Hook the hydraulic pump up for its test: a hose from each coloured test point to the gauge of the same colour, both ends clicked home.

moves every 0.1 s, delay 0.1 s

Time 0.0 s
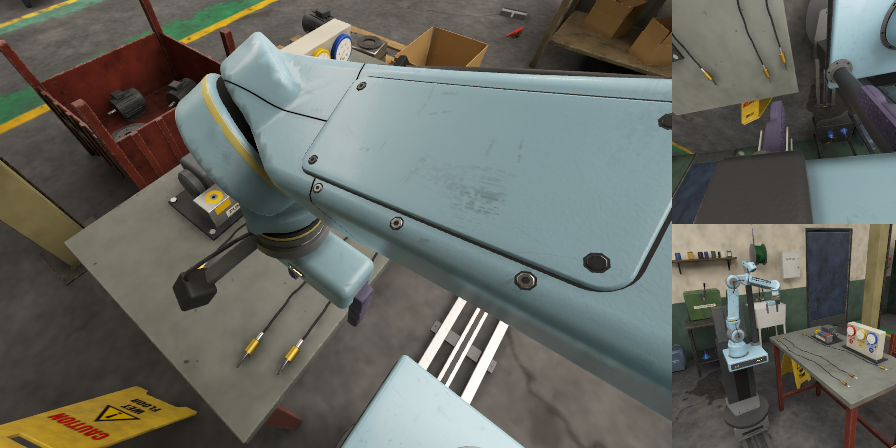C556 R489583289500600500578501437072e546515233

hold
B502500502
B508500507
B517500515
B526500523
B534500530
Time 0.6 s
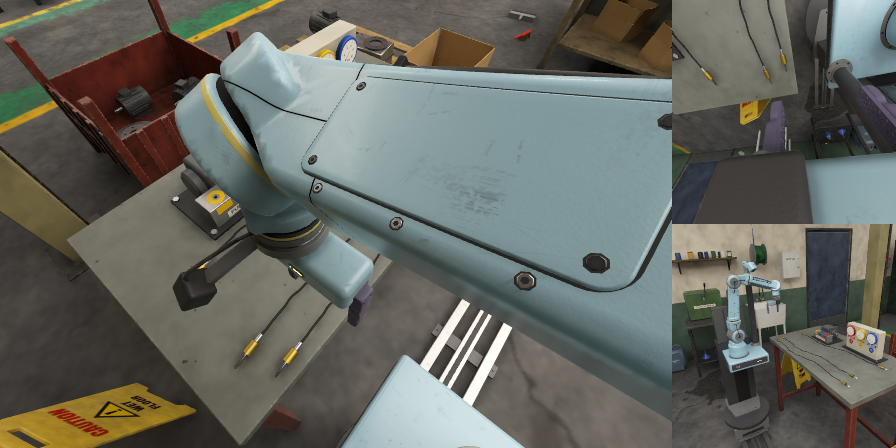C556 R489583289500600501578501437072e546515232

B541499536
B548497543
B554495548
B558493552
B561491555
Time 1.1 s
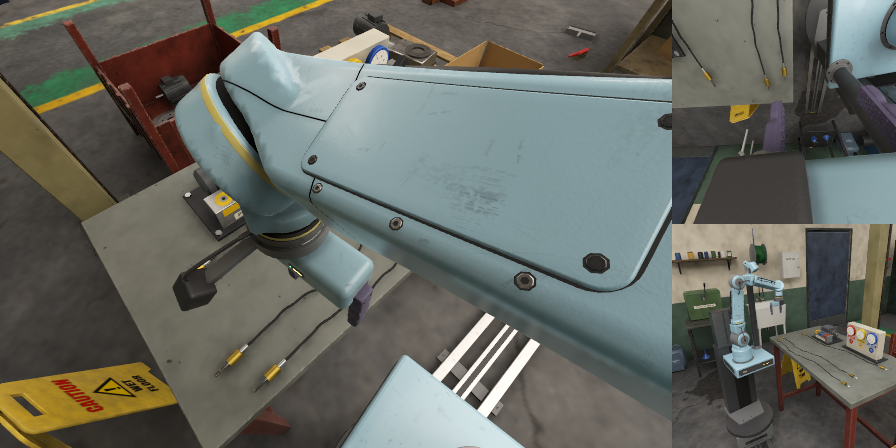C556 R489583289500600501578501437072e544515231

B564488558
B566484561
B566480561
B565477563
B562476562
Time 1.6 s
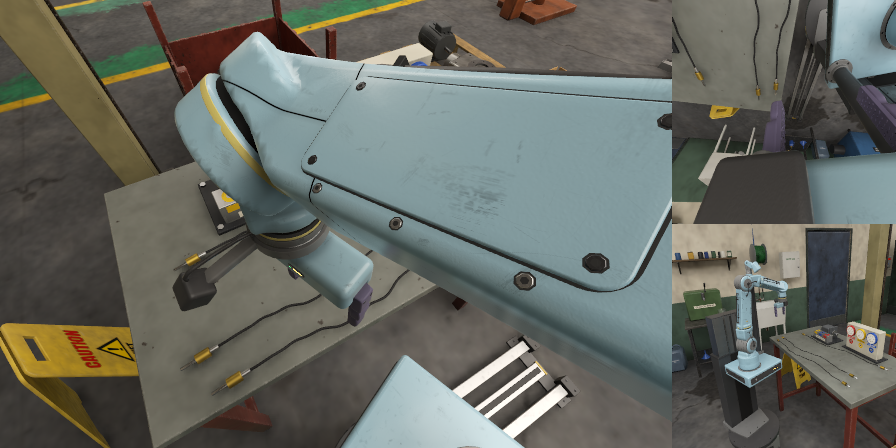C556 R489583289500600501578500437072e544515231

B557475558
B552473555
B547473552
B541475547
B535477542
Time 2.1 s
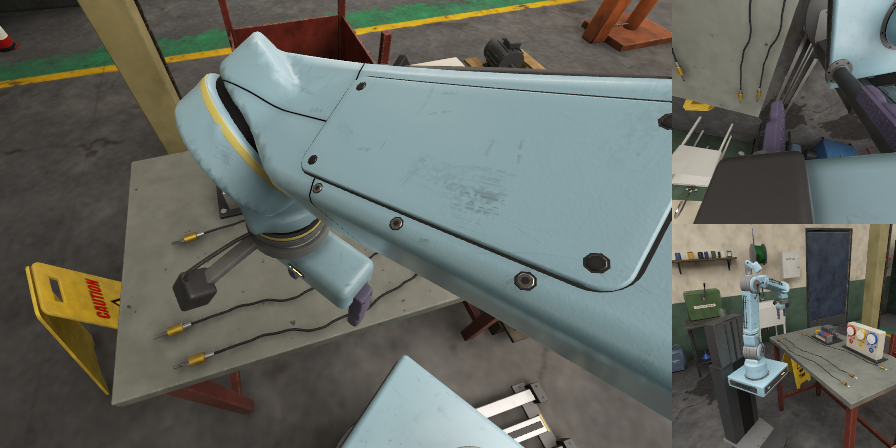C556 R489583289500600501578501437072e544515232

B529479536
B523482530
B517486523
B511490516
B505495508
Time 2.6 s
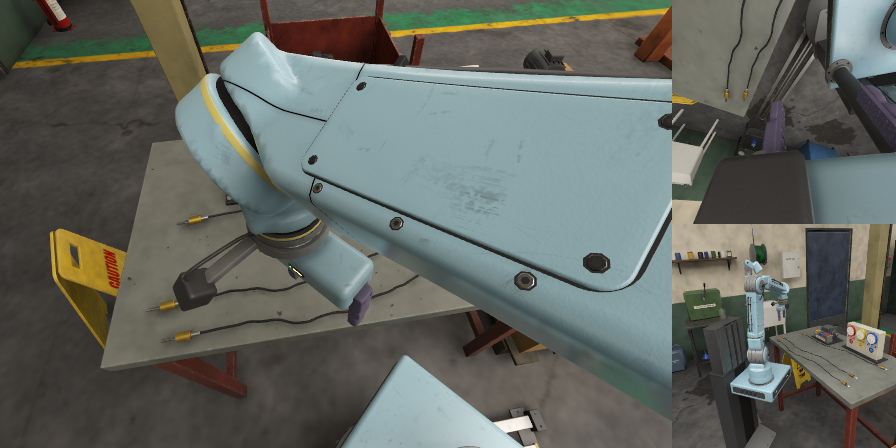C556 R489583289500600501578501437072e546515233

hold
hold
hold
hold
hold
R505500506500500500460
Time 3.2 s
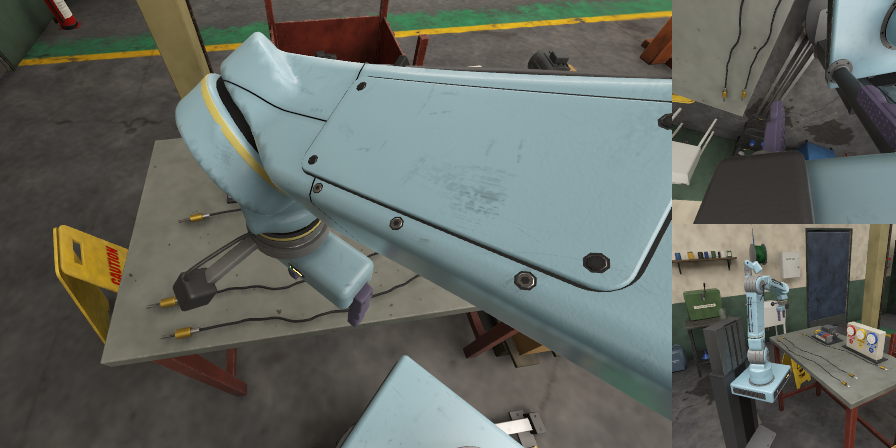C556 R489583289500600500578501437072e546515233

R513500514501501499500
R524501526503501498500
R533503536504502497500
R539505543504503496500
R542506547505503495500
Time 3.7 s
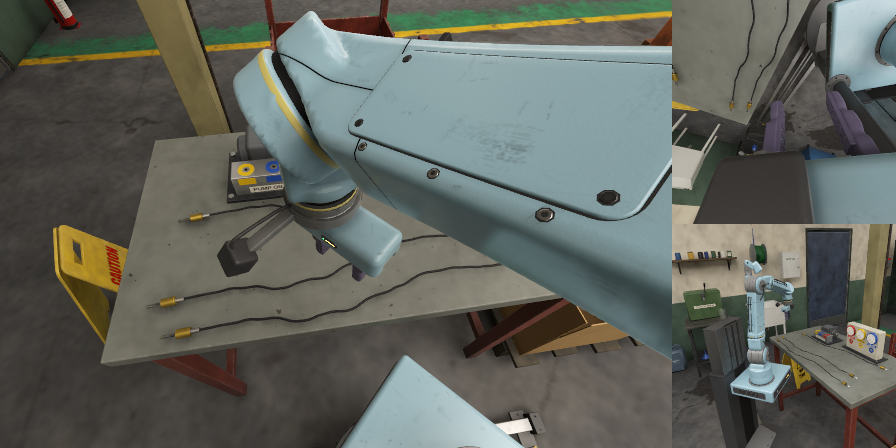C556 R498583299502600504576501436035e546515234

R543508547506503495500
R544510548506503495500
R543511548506502495500
R543512548505502495500
R543513546505503495500e485508527
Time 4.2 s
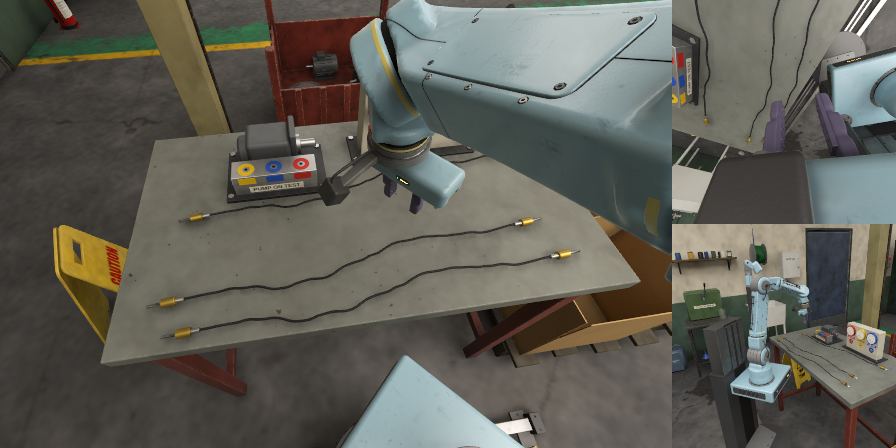C556 R519587322511599512573500432032e542516243

R543514547506503495500
R541515546506503495500
R542517546505503495500
R542519547505503494500
R541519547506503494500
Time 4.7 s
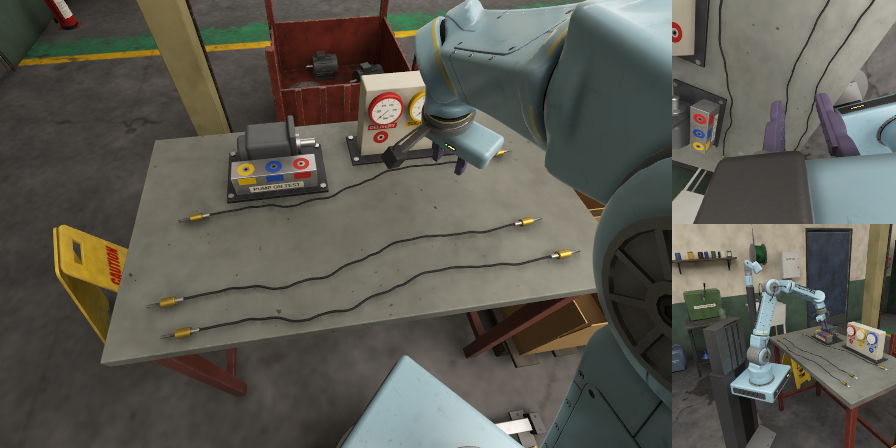C556 R545596349521595521570500428032e535522261

R541519546506503495500
R541521546505503495500
R540523545505503495500
R540524545505503495500
R540525544505502495500
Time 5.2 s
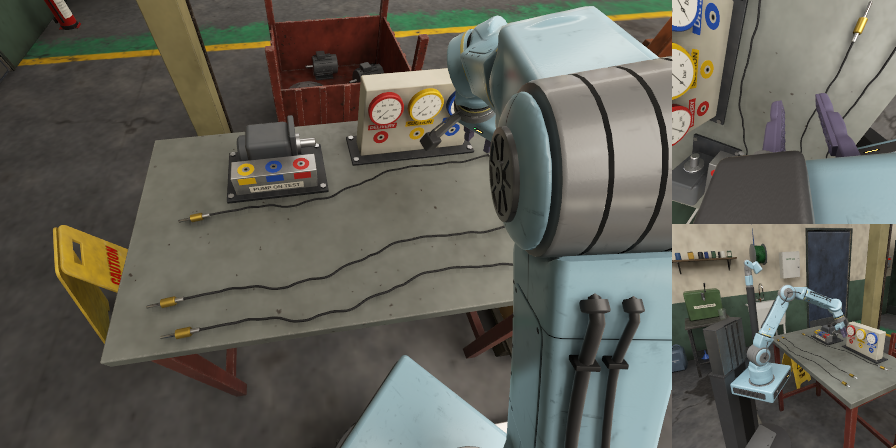C556 R567607374532591527565500424032e536534284

R539526544506502494500
R538528544506503494500
R538530543505503495500
R538534542505503495500
R535535539505503495500
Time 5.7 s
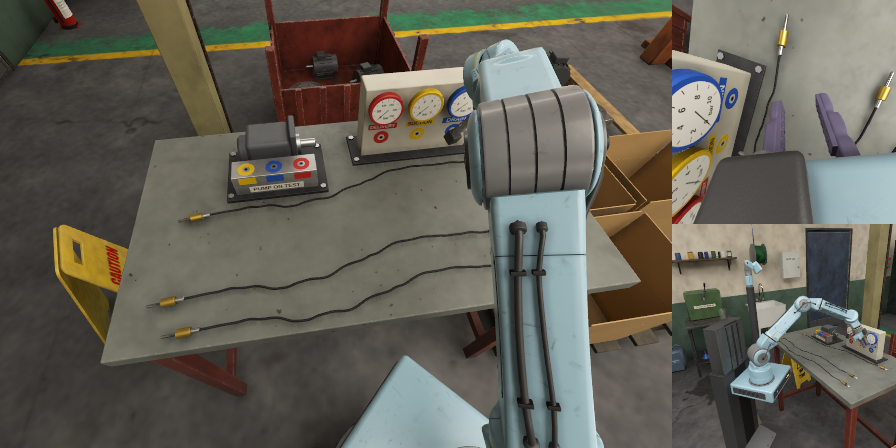C556 R589621397543584533562499421032e543554306

R530539535504502496500
R525539529503501497500
R515532519
R506523510
R501513504501500500500
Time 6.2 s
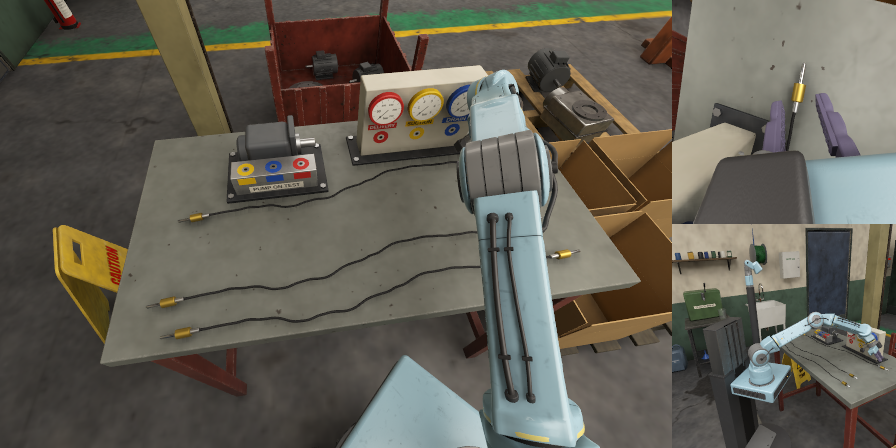C556 R604638413550579536559499419032e552578321

R500508502
hold
hold
hold
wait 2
R502505499
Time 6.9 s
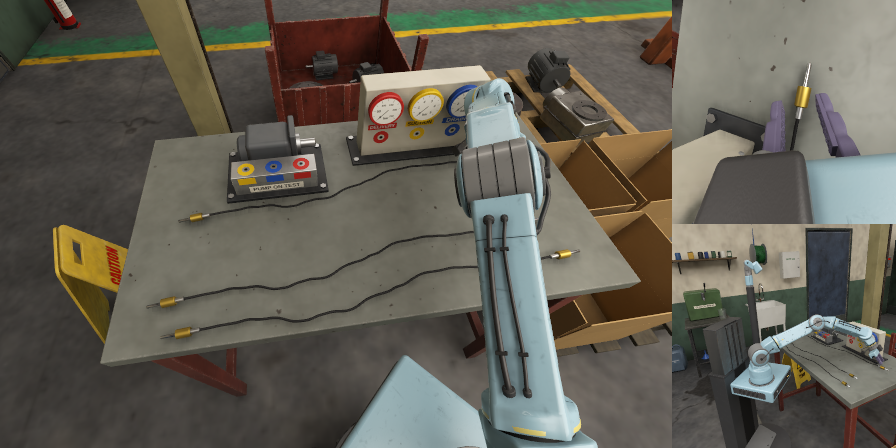C556 R604643414550579536559500419032e552581322

R504510498
R504516498
R504518498
R503515498
R501509499
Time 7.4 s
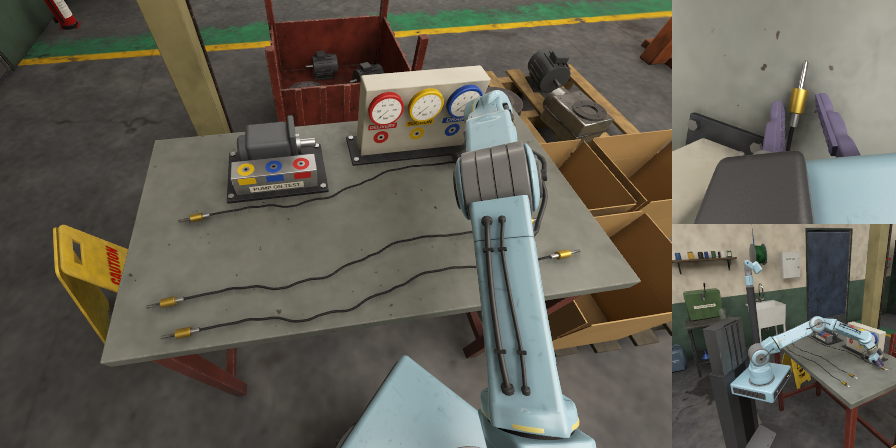C556 R606650414550579536559500419032e553583323

R500504500
hold
R500500500
R499500500500500500468
hold
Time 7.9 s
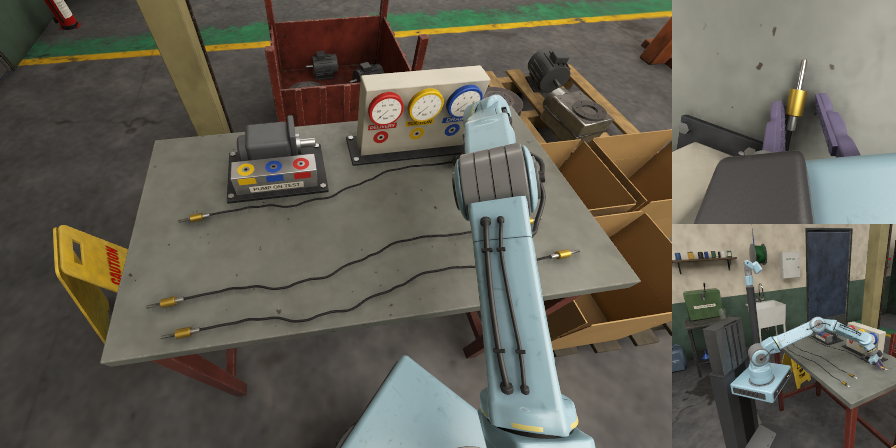C556 R606652413550579536559500419032e553584323

hold
hold
hold
hold
hold
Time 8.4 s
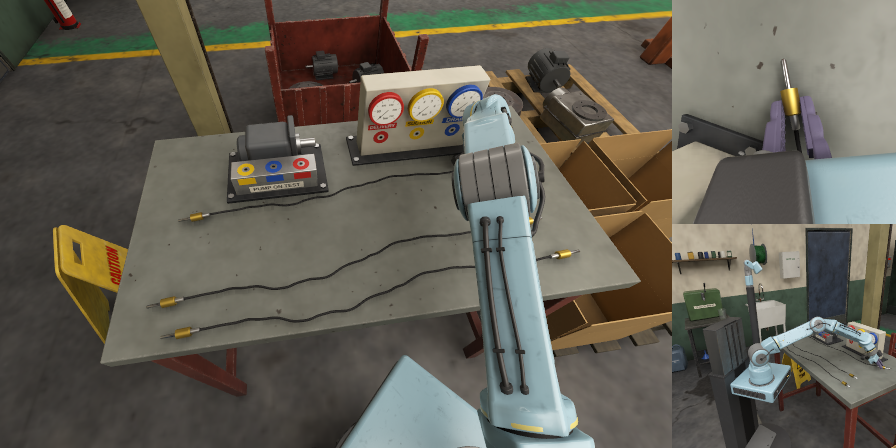C556 R606652413550579536559500419016e553584323

hold
R500493500500499500500
R497484499500497500500
R489470494500491500500
R479461489500486500500
R467459483500482500500
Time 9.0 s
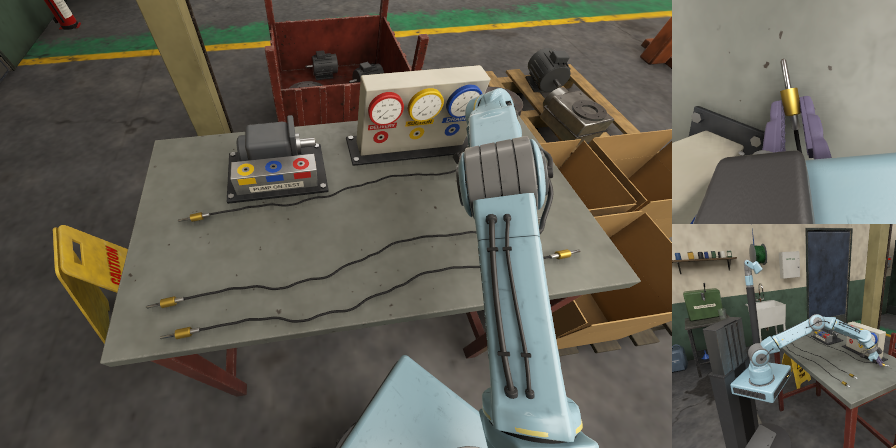C556 R604646412547579539564500423016e552578320

R456465478500479500500
R449473476500478500500
R447479475500479500500
R445484475499479500500
R443487475499478500500
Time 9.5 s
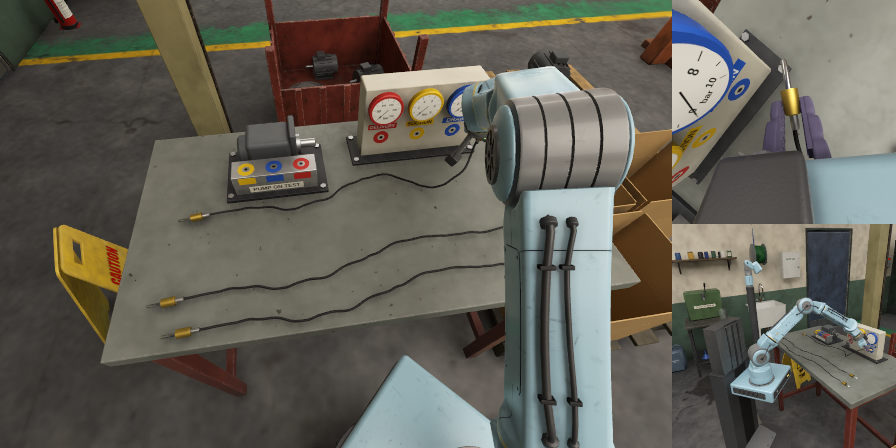C556 R581628401530578554588500452016e547550304

R442491477500478501500
R440495479500478501500
R439499483500478500500
R439501487500478500500
R444506498499480501500
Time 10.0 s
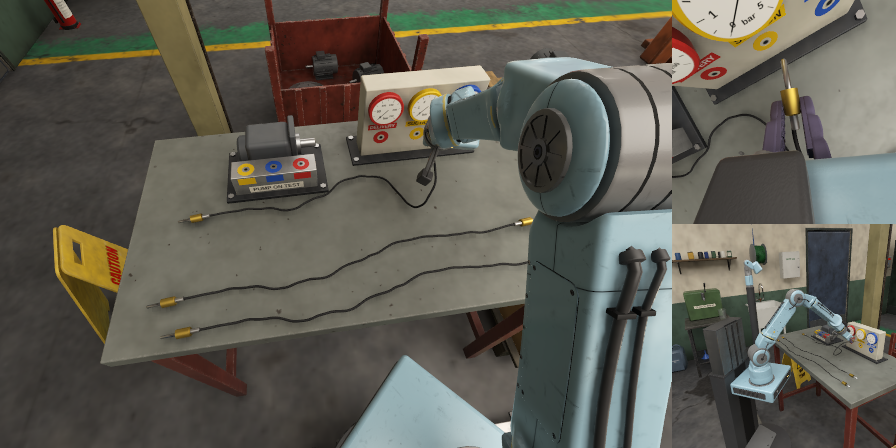C556 R549624389506579561600500491016e546538291

R453509508499484501500
R470510514500491500500
R485507513
R495503509
R500502505
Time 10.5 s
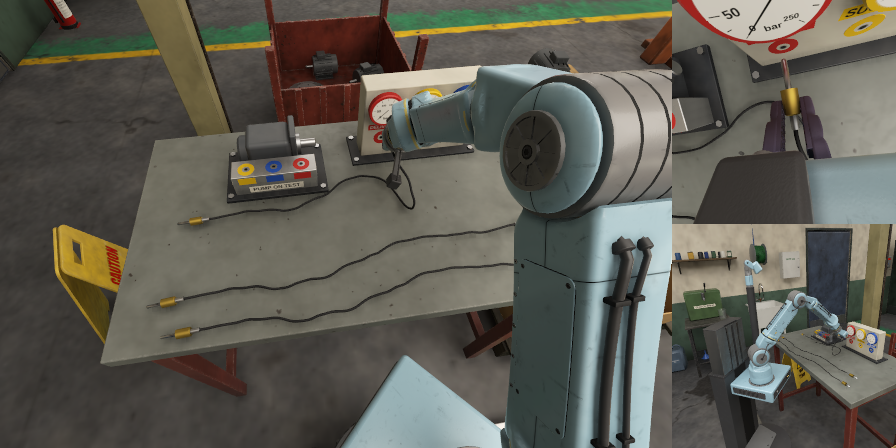C556 R528628392491579561599500515016e545542295

hold
R500500501
hold
R500500500
hold
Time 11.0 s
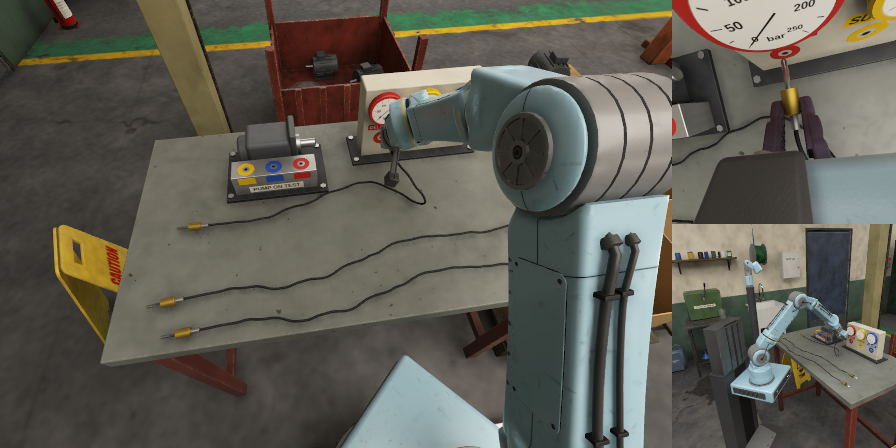C556 R528628394491579561599500514016e545543296

hold
hold
R500505500
R500511500
R500517501
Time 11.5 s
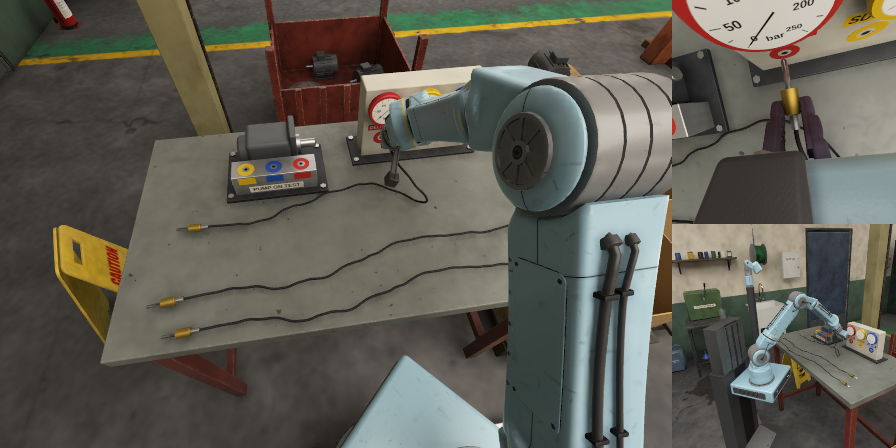C556 R528629394491579561599500514016e545543296

R500518503
R500515506
R499510508
R499505509
R498502510
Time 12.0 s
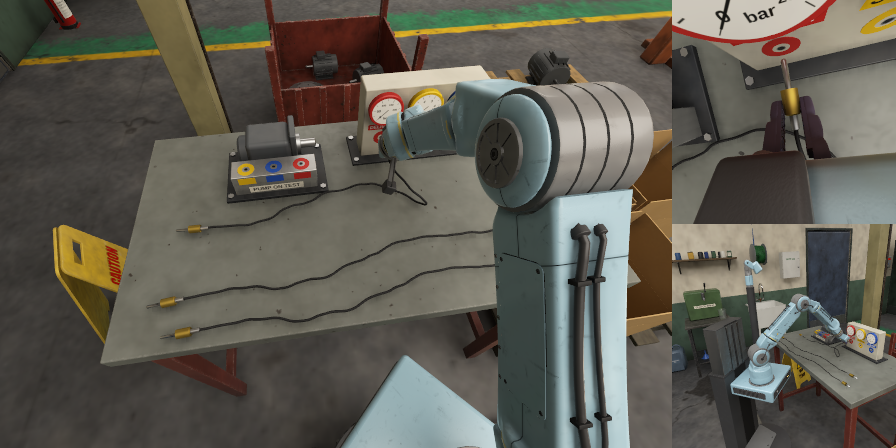C556 R528637396491579561599500514016e543547301

R499500509
R499500508
hold
hold
R500500500
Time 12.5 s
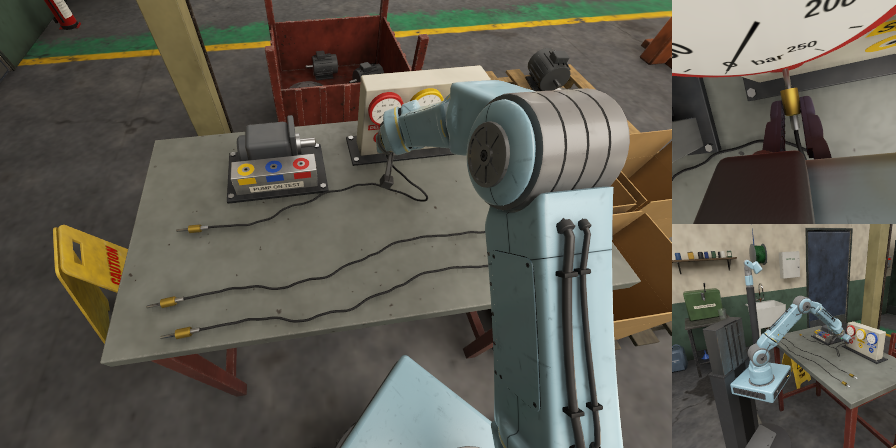C556 R527638400491579561599500514016e543550303

hold
R500500501
R499500505
R499501510
R498501514
R498500516
